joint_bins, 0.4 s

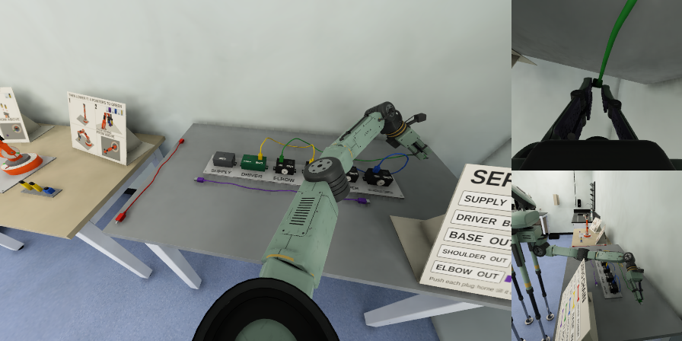R joints 17 84 56 29 -104 -66 -136, 841 -550 85, -5 -84 -54, 98 8 -20, 15. Torso joints 619. Base. Camera 237 10 502, 71 9 -70, 12 -99 0

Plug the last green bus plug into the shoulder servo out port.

138 155 136 110 139 91 158 13 128 128 128 128
